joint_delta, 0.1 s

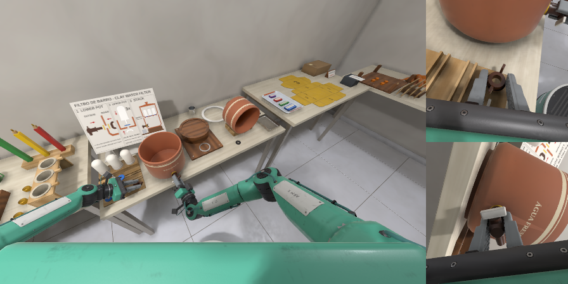R joints 50 -3 -123 72 -53 -69 4, 508 204 54, 82 57 1, -32 45 83, 21. L joints -3 67 -35 91 141 -27 -99, 480 417 36, 53 -63 -57, -76 -65 1, 28. Torso joints 700. Base. Head 0 48. Camera 132 3 769, 67 0 -74, 0 -100 0

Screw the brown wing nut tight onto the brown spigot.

R500499500498500502501479 L570555435539446509635472 B500500500
